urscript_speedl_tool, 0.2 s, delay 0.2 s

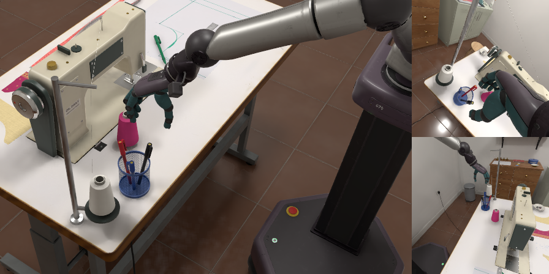R -55 860 864, 4 100 -7, -96 5 27, 65, tips 15 7 125, 21 86 126, 4 87 125, -12 87 122, -27 89 109. Camera 1129, 6 72 69, 100 -8 0

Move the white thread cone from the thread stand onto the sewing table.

speedl(in_tool([0.117, 0.031, 0.057, -0.09, 0.12, 0.69]), a=5)
rq_move(84)
set_thumb([0.000, 0.000, 0.000])
set_index([0.000, 0.000, 0.000])
set_middle([0.000, 0.000, 0.000])
set_ring([0.000, 0.000, 0.000])
set_little([0.000, 0.000, 0.000])
